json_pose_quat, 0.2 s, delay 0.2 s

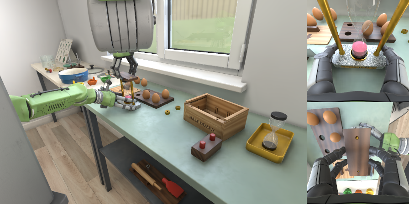R 541 28 167, 0 0 -100, -83 55 0, 51, tips 19 -34 146, 18 33 146, -18 33 146, -18 -33 146. L 533 39 30, 77 -48 -42, -53 -85 0, 102, tips 18 63 149, 18 -55 151, -18 -72 146, -18 79 143. Base. Camera -190 -322 390, 87 25 -43, 26 -96 -4
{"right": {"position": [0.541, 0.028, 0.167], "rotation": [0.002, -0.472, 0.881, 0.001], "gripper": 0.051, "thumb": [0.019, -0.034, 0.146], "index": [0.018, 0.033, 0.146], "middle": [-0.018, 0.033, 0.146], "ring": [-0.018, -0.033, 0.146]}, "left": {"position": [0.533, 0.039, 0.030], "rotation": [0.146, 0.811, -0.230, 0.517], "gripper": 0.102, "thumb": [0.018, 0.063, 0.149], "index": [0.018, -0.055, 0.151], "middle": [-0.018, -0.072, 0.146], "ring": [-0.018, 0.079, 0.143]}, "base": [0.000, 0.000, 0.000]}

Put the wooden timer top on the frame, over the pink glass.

{"right": {"position": [0.540, 0.029, 0.160], "rotation": [-0.001, -0.471, 0.882, 0.000], "gripper": 0.036, "thumb": [0.019, -0.024, 0.144], "index": [0.018, 0.019, 0.143], "middle": [-0.018, 0.019, 0.143], "ring": [-0.018, -0.019, 0.143]}, "left": {"rotation": [0.147, 0.811, -0.229, 0.518], "gripper": 0.087, "thumb": [0.018, 0.058, 0.150], "index": [0.018, -0.037, 0.152], "middle": [-0.018, -0.047, 0.152], "ring": [-0.018, 0.044, 0.152]}}
